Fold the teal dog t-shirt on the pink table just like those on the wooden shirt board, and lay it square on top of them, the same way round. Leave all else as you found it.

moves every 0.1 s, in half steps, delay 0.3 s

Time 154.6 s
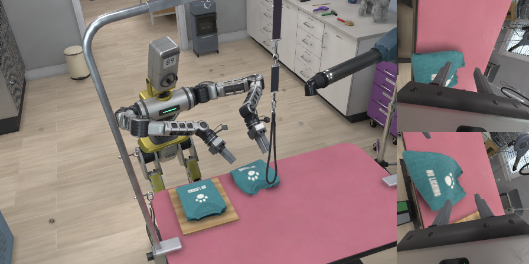C535 R518794608565556450516425436054e418741612 L559794623536566435522426437054e559758729

R471524553475488518500e525480526 L476526559485502500500
R474526549476488515500e528484527 L479528556485502500500
R483518530486492508500e516490517 L488520536489502501500
R493508510e507498506 L495508513
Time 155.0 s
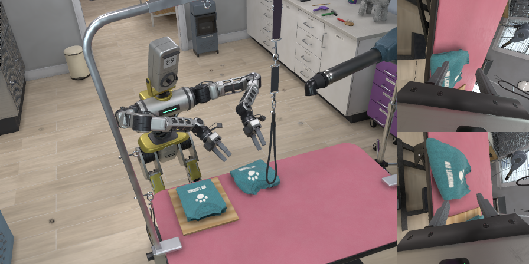C535 R512797619564554446531417453064e421737616 L555797636535558426521419446064e557764745

Re503500501
hold
R504498498502502499500 L503500497502502499497
R509496487511512495500 L510496482507510490497
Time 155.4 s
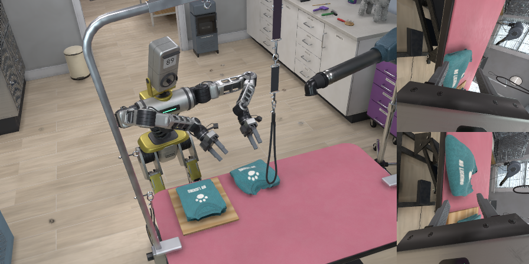C535 R508801626564553444539415465064e424734619 L552801644534552422521415452064e552767756

R514492474519522489496 L516490468514520483500
R520492467524526485500 L521490460516524477500
R520492467524526485500 L521490460516526477500
R521494469524528485500 L520490462516526477500
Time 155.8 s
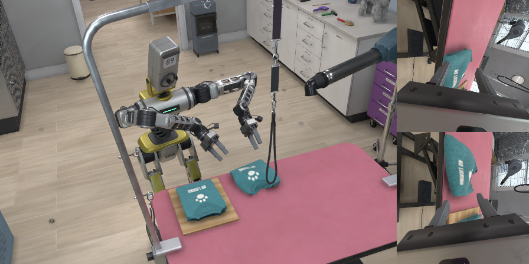C535 R509801625562554443537416461064e425735619 L553801642533553422517415449061e553767755

R519494469523528483497 L518492463516526477496
R519498469523528483500 L518494463518524476500
R518498468524526485500 L518494463517524475500
R519498469524526485500 L518496463515526475500e507480462
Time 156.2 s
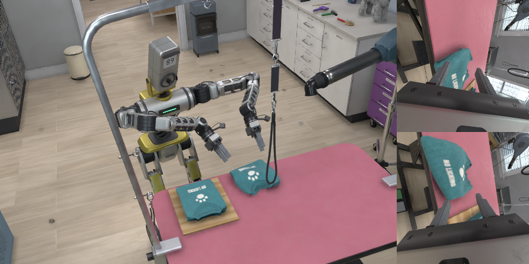C535 R514799618557557441518421441060e425740617 L557799634527558423493421439061e556765747

R519498469524526485496 L518496463516526477496
R520500471524528485500 L519496465516526477500
R520500471523528483500 L515500465516526477500
R520502471521526484500 L516500467516524477500
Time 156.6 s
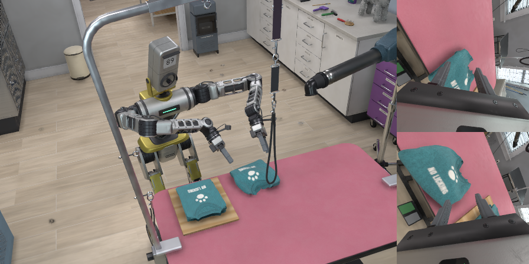C535 R517799611552561440496432427057e426744616 L561798626523563426468433433057e558762738

R519502469522524486497 L515500465516522477497
R519506469522524486500 L515502465514524478500
R520510471522524486500 L516506467514524478500
R520514471522524486500 L516506468514522478500
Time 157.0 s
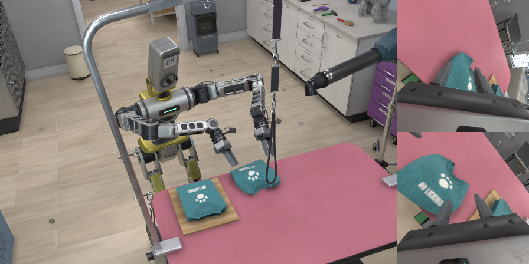C535 R522799605547566441473448419053e428749616 L565798618521568429445448434053e559758729

R519514469522526486497 L514506467514522478497
R518518472522526486500 L514508467515524480500
R519520474522524486500 L514510467517524479500
R518522472519524485500 L514510467516524477500
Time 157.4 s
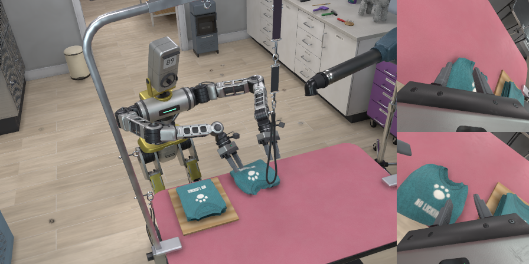C535 R526801598544571444453465419050e431754616 L568798611520572433428465440050e558755720

R518524472520526486497 L512510468514522478497e489490457
R521524473522526486500 L513512470514522478500e487488457
R519524474520522486500 L512510473512522479500e489496461
R510518482511514491500 L507506481508514488500
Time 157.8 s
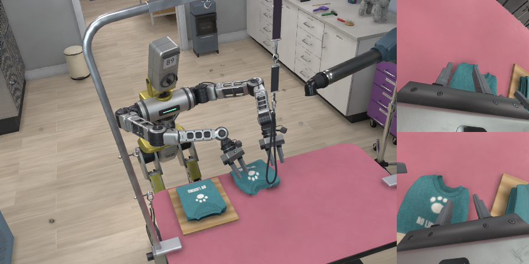C535 R530805592542575448436484425047e435760619 L571800604520576439414484452047e557754710

hold
L500500500
R500498500500500500500 L498500501500500500500
hold
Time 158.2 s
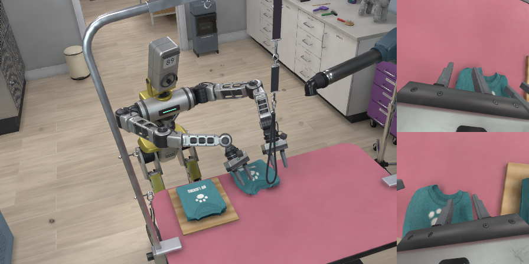C535 R533810587540578452424500435044e439765623 L573803598522579442407500464044e555753702

L500500500
R500504500
R497522497
R496542495
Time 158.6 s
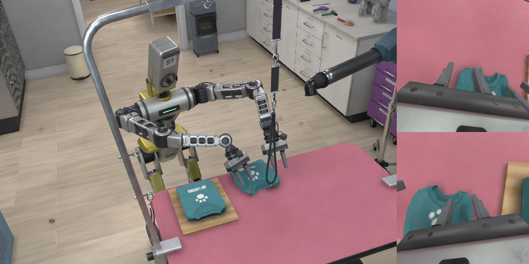C535 R533810587541578452424500435044e439765623 L573803598522579442407500464044e555753702

R496544495
R497538497
R499528498
R500522500
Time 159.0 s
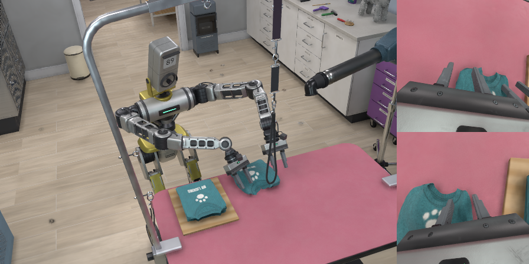C535 R533815586541578452424500435044e439767622 L573802598522579442407500464044e555753702

R500514500
R500510500
hold
hold
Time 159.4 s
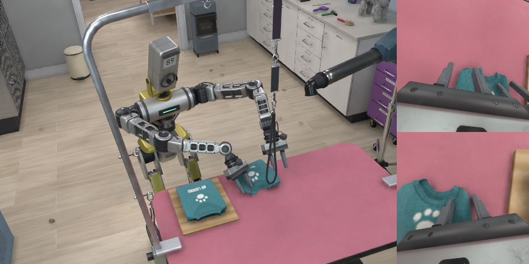C535 R532821586541578452424500435044e439770622 L573802598522579442407500464044e555753702

hold
R499506498501500502489
hold
hold
hold
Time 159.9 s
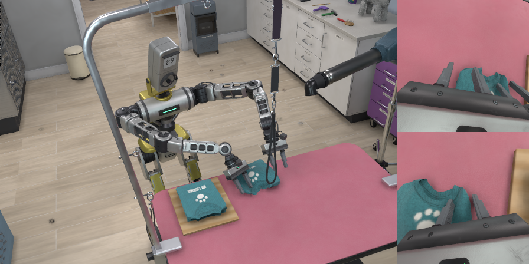C535 R532821586541577452424500435044e439771622 L573802598522579442407500464044e555753702

R499506498501500502490
hold
R497506497499502503497
hold
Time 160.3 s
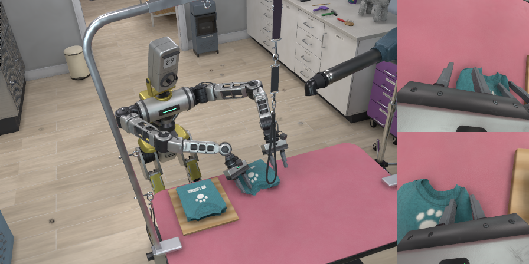C535 R533821586541578452424501435023e439771622 L573802598522579442407500464044e555753702

hold
hold
R497506497501500502490
hold
hold
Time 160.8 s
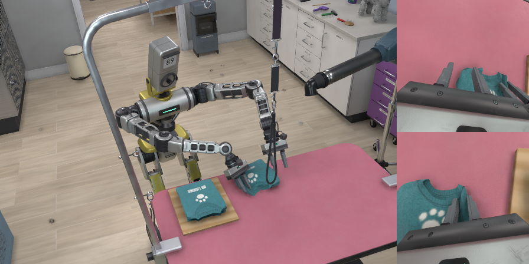C535 R533821586541578452424500435020e439771623 L573802598522579442407500464044e555753702

hold
R497506497500500500495
R497506497500500500495
hold
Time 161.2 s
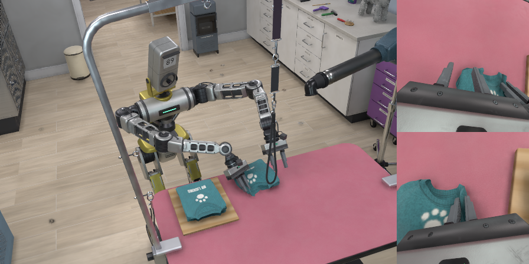C535 R533821586541578452424500435011e439771623 L573802598522579442407500464044e555753702

hold
hold
R499506498501502502490
hold
hold
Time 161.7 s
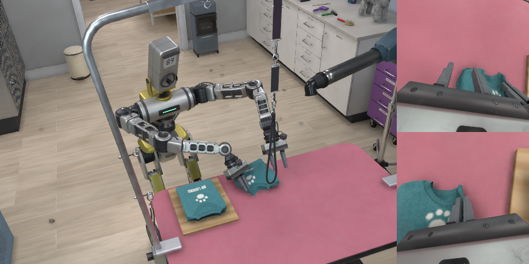C535 R533821586542577452424501435005e438771622 L573802598522579442407500464044e555753702

hold
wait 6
R499494494495500498500
R500484491491500495500
R502484486490498492500
